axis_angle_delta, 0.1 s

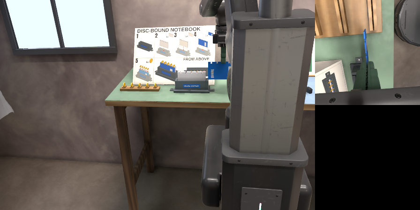R 569 77 160, 0 -1 -100, -100 1 0, 1. Base. Camera -708 87 551, 88 21 -42, 20 -98 -7

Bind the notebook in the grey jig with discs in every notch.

position: 0.8 5.0 0.3; rotation: 0.90 -0.43 -0.05 0.3; gripper: 0.0
base: 0.0 0.0 0.0
